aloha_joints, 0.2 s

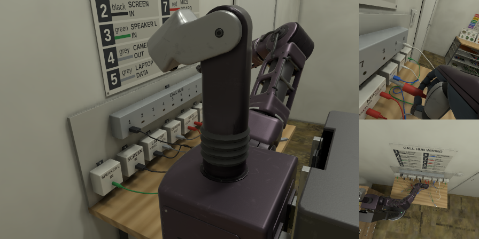R joints 10 130 -38 99 -99 43 -64, 362 -612 1063, 42 -4 -91, -9 -100 0, 2, tips 14 29 90, 15 49 91, 5 38 53, -8 36 47, -18 35 43. Torso joints 621. Base. Camera -82 302 1422, 51 -76 -40, -84 -54 -5
[0.172, 2.264, -0.672, 1.728, -1.735, 0.759, -1.116, 0.02, 0.014, 0.029, 0.090, 0.015, 0.049, 0.091, 0.005, 0.038, 0.053, -0.008, 0.036, 0.047, -0.018, 0.035, 0.043, 0.621, 0.000, 0.000, 0.000]

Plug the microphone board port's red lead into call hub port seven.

[0.211, 2.251, -0.666, 1.704, -1.697, 0.757, -1.224, 0.00, 0.018, 0.051, 0.075, 0.021, 0.028, 0.075, 0.005, 0.037, 0.054, -0.008, 0.036, 0.047, -0.018, 0.034, 0.043, 0.621, 0.000, 0.000, 0.000]
